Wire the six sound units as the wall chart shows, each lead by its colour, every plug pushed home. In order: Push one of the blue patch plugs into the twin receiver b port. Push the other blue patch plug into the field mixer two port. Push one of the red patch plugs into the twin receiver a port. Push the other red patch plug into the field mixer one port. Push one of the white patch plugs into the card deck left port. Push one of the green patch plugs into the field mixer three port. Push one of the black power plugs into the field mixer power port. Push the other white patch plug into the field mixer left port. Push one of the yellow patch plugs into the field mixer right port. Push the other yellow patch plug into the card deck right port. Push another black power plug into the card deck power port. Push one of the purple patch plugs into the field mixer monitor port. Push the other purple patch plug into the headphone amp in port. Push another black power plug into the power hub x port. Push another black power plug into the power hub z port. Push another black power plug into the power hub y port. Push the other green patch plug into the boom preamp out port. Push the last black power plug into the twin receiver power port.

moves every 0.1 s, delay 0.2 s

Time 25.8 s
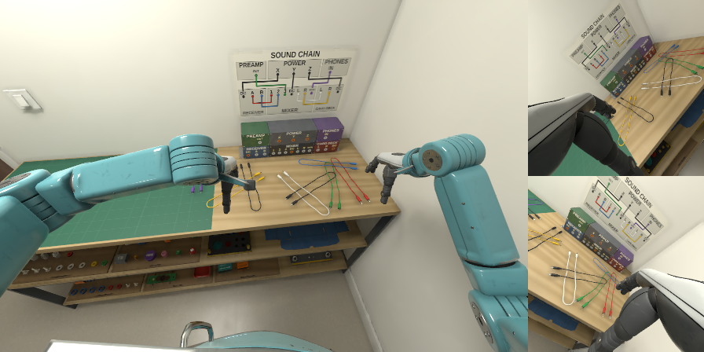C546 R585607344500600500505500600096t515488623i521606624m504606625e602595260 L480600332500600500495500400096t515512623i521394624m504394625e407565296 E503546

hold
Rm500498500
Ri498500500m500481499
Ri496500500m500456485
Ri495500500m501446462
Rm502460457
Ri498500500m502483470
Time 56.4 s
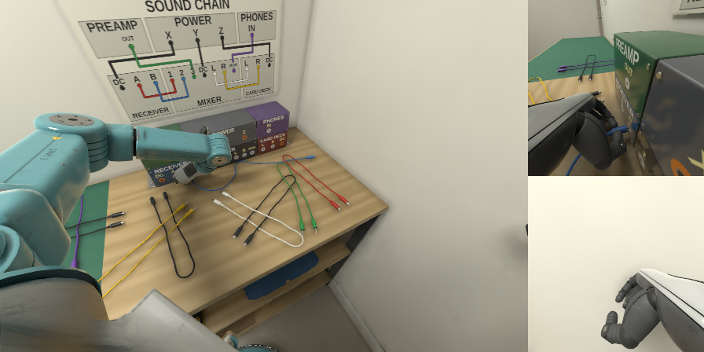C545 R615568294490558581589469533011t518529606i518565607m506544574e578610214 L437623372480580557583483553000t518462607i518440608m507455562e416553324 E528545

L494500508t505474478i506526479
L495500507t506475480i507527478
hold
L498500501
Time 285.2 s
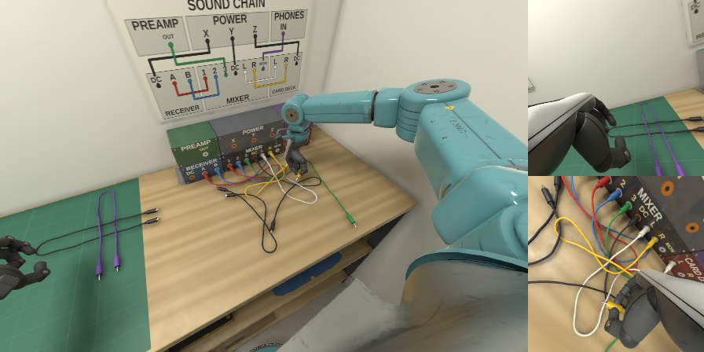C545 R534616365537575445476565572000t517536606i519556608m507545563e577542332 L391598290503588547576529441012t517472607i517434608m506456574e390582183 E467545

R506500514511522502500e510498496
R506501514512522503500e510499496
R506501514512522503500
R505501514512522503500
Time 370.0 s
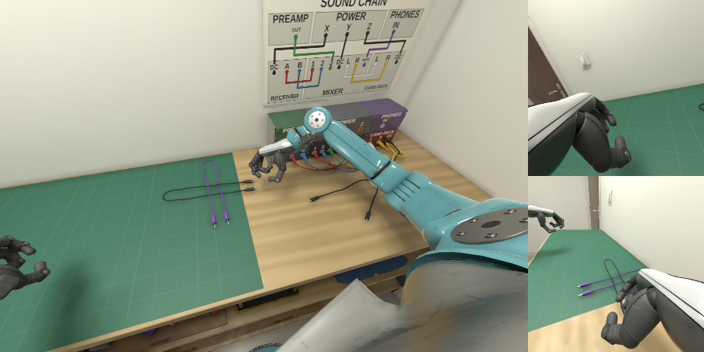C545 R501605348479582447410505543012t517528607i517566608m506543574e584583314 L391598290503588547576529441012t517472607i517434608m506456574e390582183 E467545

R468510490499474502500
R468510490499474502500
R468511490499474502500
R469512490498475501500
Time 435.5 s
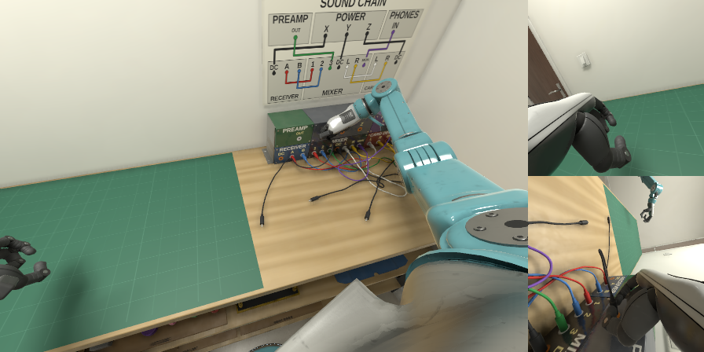C545 R559602402478584549409499459001t522536607i519557608m506546563e585569323 L391598290503588548576529441012t517472607i517434608m506456574e390582183 E467545

R498499508
R498499508
R498499509
R499499509
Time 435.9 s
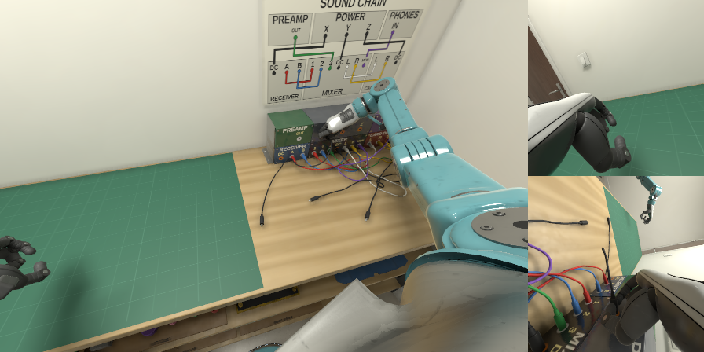C545 R559602403477585548409499458000t525537606i519557608m506546563e583566325 L391598290503588548576529441012t517472607i517434608m506456574e390582184 E467545

R499499507
R500500503
R501500500
R501500500
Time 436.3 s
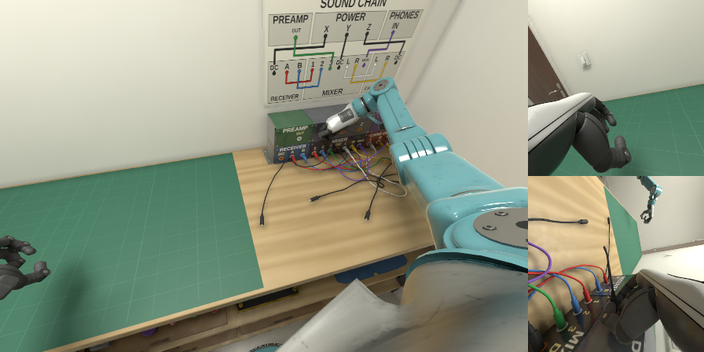C545 R559602404477585548409499458000t526539605i519558608m506546563e582565326 L391598290503588548576529441012t517472607i517434608m506456574e390582184 E467545

R501500500
hold
hold
R502500501502500500500
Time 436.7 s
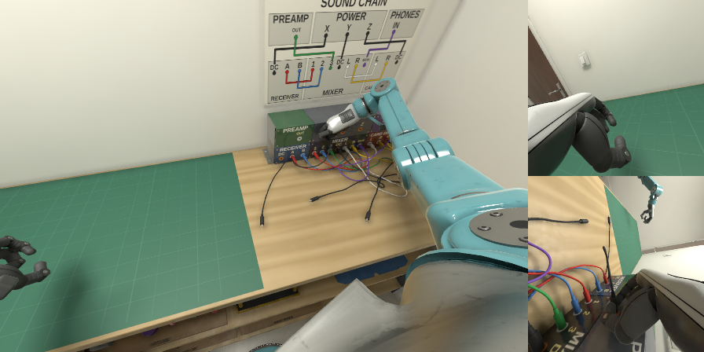C545 R559602403477584549409499458000t526539606i518558608m506546563e583567324 L391598290503588547576529441012t517472607i517434608m506456574e390582183 E467545

R504499501503500501500
R505499502
hold
R504500504501501500500
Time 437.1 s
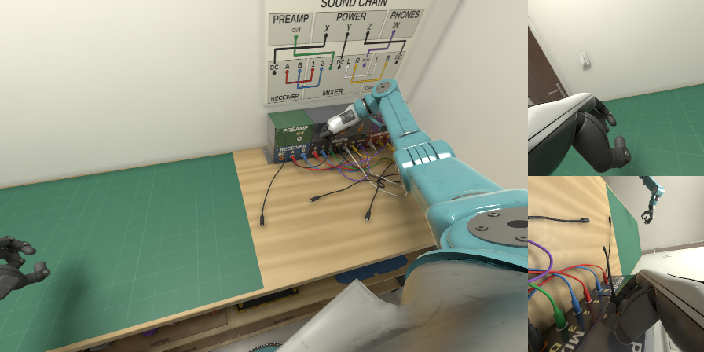C545 R559602403476583550410499457000t526539606i518558608m506546563e584568324 L391598290503588547576529441012t517472607i517434608m506456574e390582183 E467545

R503500505
R503499506
R503499507
R503499508
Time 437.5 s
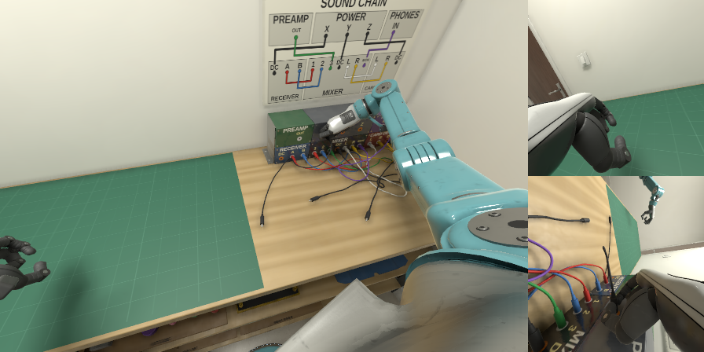C545 R559602403475583551410499457000t525539606i518558608m506546563e584568324 L391598290503588548576529441012t517472607i517434608m506456574e390582183 E467545

R502499508
R502499509
R501499510t497523481i507472478
R501499510
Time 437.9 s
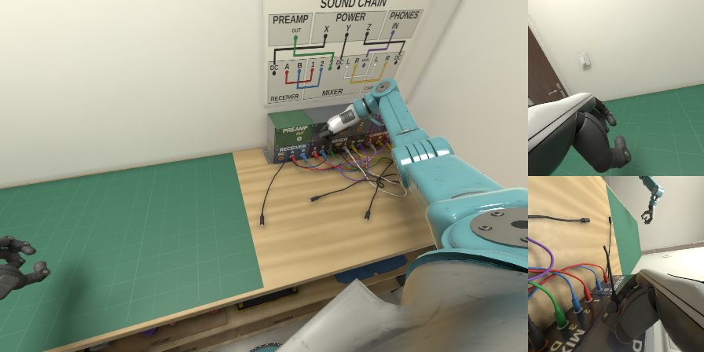C545 R559602404475583550410499457000t526540605i518559608m506546563e583567325 L391598290503588548576529441012t517472607i517434608m506456574e390582184 E467545

R501499510
R501499509501501500500
R501499508
R502500504
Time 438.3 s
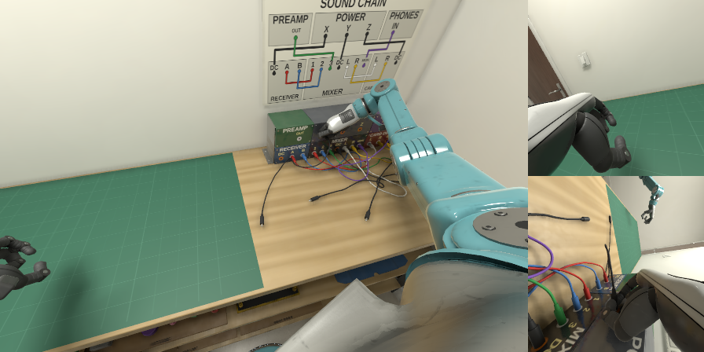C545 R559602405475583550410499457000t528542604i518560608m506546563e582566326 L391598290503588548576529441012t517472607i517434608m506456574e390582184 E467545

R502500501
R501500501
R501500501
hold
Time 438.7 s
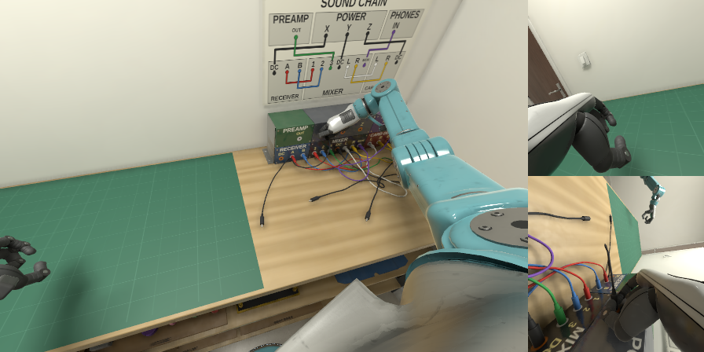C545 R559602404476582551410500457000t528542604i518560609m506546563e583567325 L391598290503588547576529441012t517472607i517434608m506456574e390582183 E467545

hold
R501500500t497512492i503483491
R500500499500500500500t501500500i500499500
R501500499t500499500i500501500
R501500498t500501499i499500499
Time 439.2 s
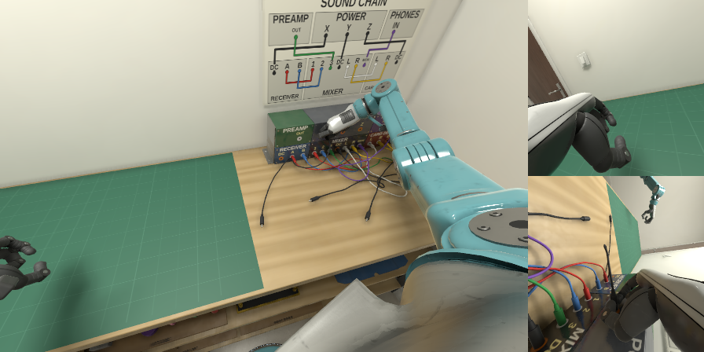C545 R559602404476582551410500457000t528541605i518559609m506546563e584567324 L391598290503588547576529441012t517472607i517434608m506456574e390582183 E467545

R501499496t500501499i500500499
R502497493t500500499
R504492490t498492501i499506499m500499502
R505487487t495487502i499509499m500499505
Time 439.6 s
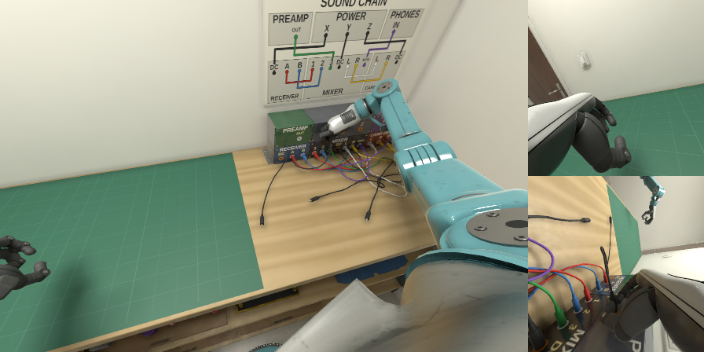C545 R559602402476582551410500457000t528539605i518561609m506546563e585568323 L391598290503588547576529441012t517472607i517434608m506456574e390582183 E467545

R507482482t492489502i499505499m500500506
R508481479t493495500i500500499m500500506
R507484482t495500499i500498500m500500505
R505490488i500498500m500499505
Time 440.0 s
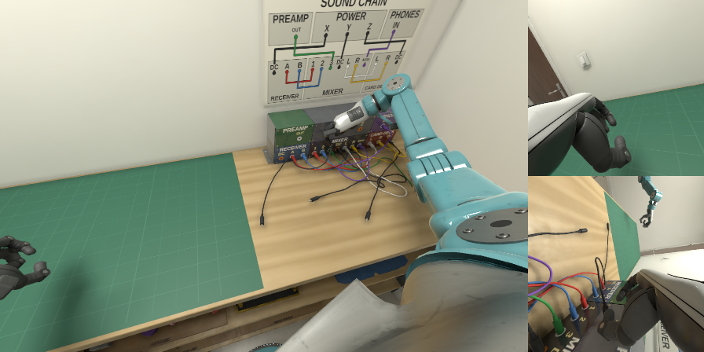C545 R562595396476582551409500457014t522528607i517568608m506545568e591571318 L391598290503588547576529441012t517472607i517434608m506456574e390582183 E467545

R502496494t498500500
hold
R500500500
hold
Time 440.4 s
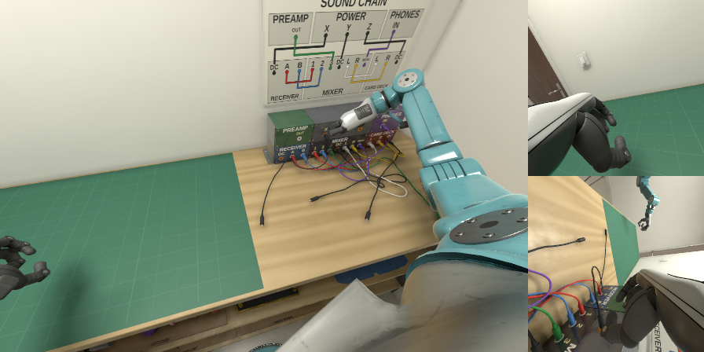C545 R563592391476582551410500457012t518528606i517566608m506544574e595572314 L391598290503588547576529441012t517472607i517434608m506456574e390582183 E467545

hold
R502499495500501500500
R503498491499504499500
R503498490497510498500
R502499493495515497500
R501499494494520497500
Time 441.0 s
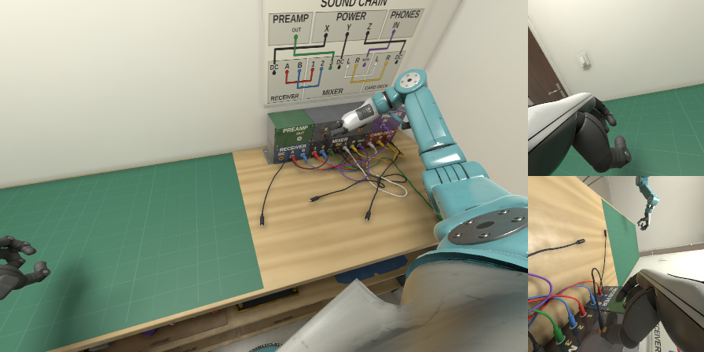C545 R564591390477583551408500460012t517528606i517566608m506544574e597573312 L391598290503588547576529441012t517472607i517434608m506456574e390582183 E467545

R501499495493525497500
R501499496492526498500
R501499497491526499500
R501500498491527499500
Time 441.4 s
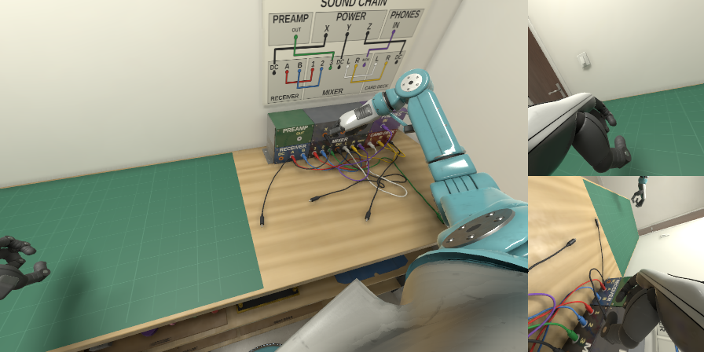C545 R566591387496588548401502488012t517528606i517566608m506544574e600576307 L391598290503588547576529441012t517472607i517434608m506456574e390582183 E467545

R501500499491527500500
R501499499491527501500
R501499499491526502500
R500500500491526503500
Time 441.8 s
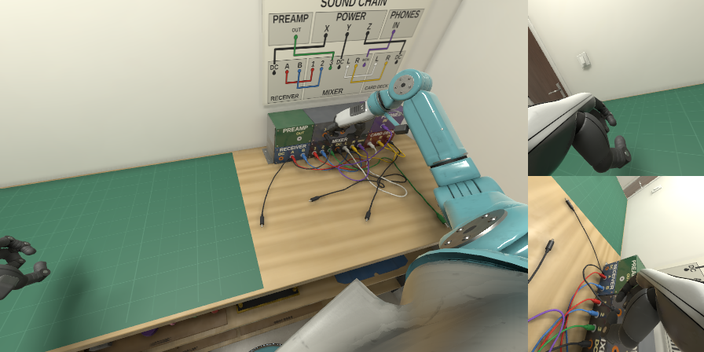C545 R567591385514593533404505527012t517528606i517566608m506544574e601577306 L391598290503588547576529441012t517472607i517434608m506456574e390582183 E467545

R500500501492527503500
R501500501492527504500
R501500500492526505500
R500501501493526505500
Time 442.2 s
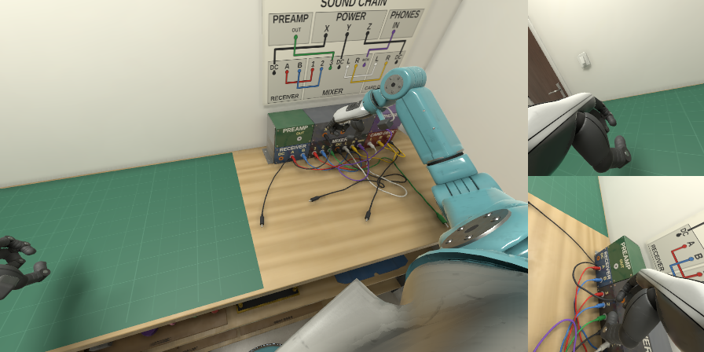C545 R567591384520597514422507562012t517528606i517566608m506544574e601576307 L391598290503588547576529441012t517472607i517434608m506456574e390582183 E467545

R500500501494527506500
R500500501494527507500
R500501501495527507500
R500501502496527508500
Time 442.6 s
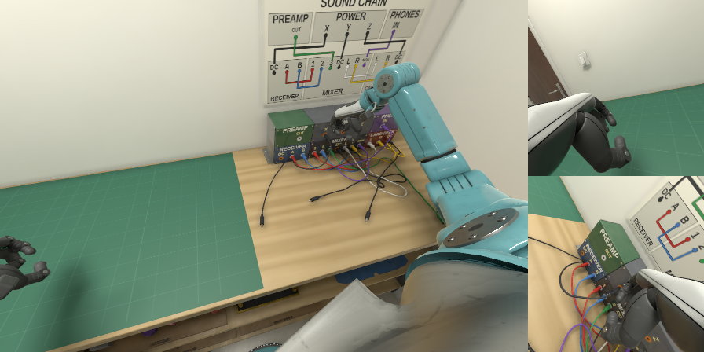C545 R567591384514599496451510587012t517528606i517566608m506544574e599576309 L391598290503588547576529441012t517472607i517434608m506456574e390582183 E467545

R500500502496526508500
R500500502497526508500
R500501501498526508500
R500502501499527509500
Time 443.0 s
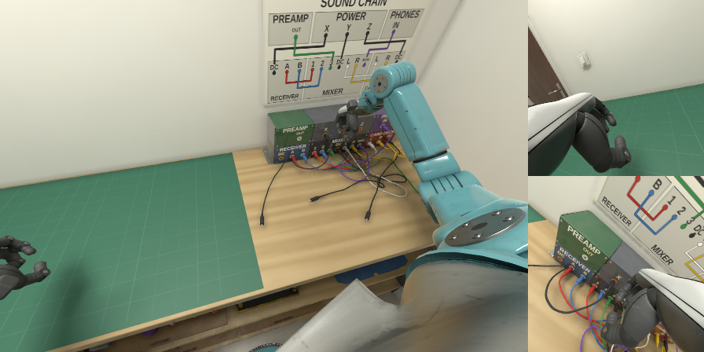C545 R567591384499599486487513598012t517528606i517566608m506544574e595578311 L391598290503588547576529441012t517472607i517434608m506456574e390582183 E467545

R500501502500527509500
R500501502500526509500
R500501502501526509500
R499501502502527508500
